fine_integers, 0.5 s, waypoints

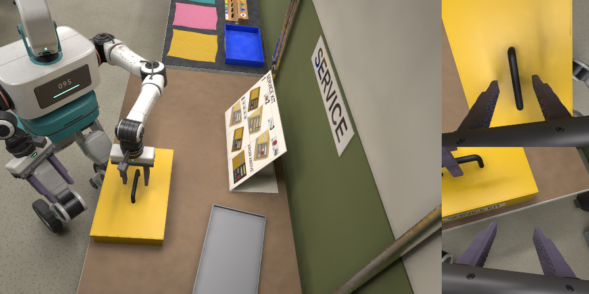R 420 -224 157, 45 14 -88, 29 -96 0, 66. L 525 -20 109, 0 1 -100, -76 -65 0, 60. Base. Camera 1079 -418 1131, -34 54 -77, 75 65 13
41983,-22363,15680,-29471,-4290,-7373,6571,52483,-2050,10923,-28542,13058,89,6027,0,0,0

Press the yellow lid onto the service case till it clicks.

41775,-23127,16919,-29586,-4164,-7112,8572,50693,-368,16855,-28530,13072,106,7927,-1,1,-3
